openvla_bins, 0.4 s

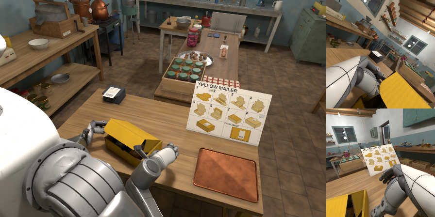R -13 188 906, -25 12 96, 90 -33 27, 81, tips 10 1 134, 25 99 136, 7 99 135, -11 100 131. L -273 95 1069, 80 0 60, 50 57 -66, 1, tips 17 -41 134, 27 -59 137, 6 -57 136, -11 -56 130. Base. Camera 885, 5 -78 -63

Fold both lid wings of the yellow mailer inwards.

123 104 134 64 97 84 233 128 126 128 128 131 128 128 131 128 128 131 128 128 128 128 128 128 128 0 128 128 128 128 128 128 128 128 128 128 128 128 128 128 128
